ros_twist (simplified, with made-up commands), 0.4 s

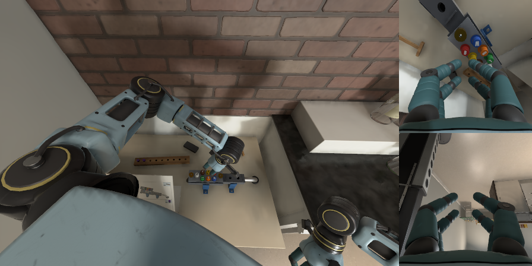R 191 -269 1063, -61 -20 -76, 31 -95 0, 26, tips 18 -21 131, 19 21 131, -19 20 131, -19 -21 131. L 380 123 1013, 6 27 -96, -97 23 0, 11, tips 19 12 131, 19 -14 131, -19 -16 131, -19 13 132. Base. Camera 118 36 1617, 52 31 -80, 50 -86 0

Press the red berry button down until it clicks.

right_twist: {linear: {x: 0.000, y: 0.001, z: 0.000}, angular: {x: 0.00, y: 0.00, z: 0.00}}
right_gripper: {position: 0.026}
right_thumb: {thumb_x: 0.000, thumb_y: 0.000, thumb_z: 0.000}
right_index: {index_x: 0.000, index_y: 0.000, index_z: 0.000}
right_middle: {middle_x: 0.000, middle_y: 0.000, middle_z: 0.000}
right_ring: {ring_x: 0.000, ring_y: 0.000, ring_z: 0.000}
left_twist: {linear: {x: 0.002, y: 0.007, z: -0.014}, angular: {x: -0.45, y: 0.11, z: 0.05}}
left_gripper: {position: 0.000}
left_thumb: {thumb_x: 0.000, thumb_y: -0.012, thumb_z: 0.000}
left_index: {index_x: 0.000, index_y: 0.014, index_z: 0.000}
left_middle: {middle_x: 0.000, middle_y: 0.016, middle_z: 0.000}
left_ring: {ring_x: 0.000, ring_y: -0.012, ring_z: 0.000}
cmd_vel: {linear: {x: 0.000, y: 0.000}, angular: {z: 0.000}}
